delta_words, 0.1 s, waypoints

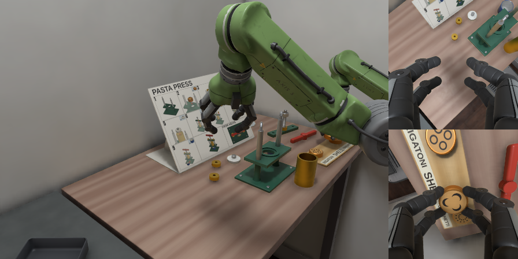R 499 458 1049, 0 100 0, -50 0 86, 26, tips 19 -20 146, 18 22 146, -18 20 146, -18 -20 146. L 70 263 669, -5 86 51, 100 0 9, 38, tips 18 27 147, 18 -27 146, -18 -27 146, -18 27 146. Base. Camera 522, 0 39 92, 100 0 0

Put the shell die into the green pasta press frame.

R up 6 away 1 tipaway 0 close 15t499517493i500476490m500478491r500522491 L right 0 tipaway 0 open 1i500500500m500500500r500500500 B500499500
